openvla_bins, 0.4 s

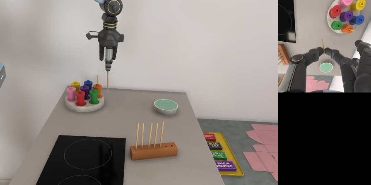R -148 -131 1199, -10 86 49, -13 -50 86, 1, tips 0 -15 175, 30 95 176, 0 9 178, -30 103 174. Camera 687, 7 -90 -43

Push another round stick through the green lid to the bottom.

81 111 173 126 128 129 0 128 128 128 128 128 128 128 128 128 128 128 128
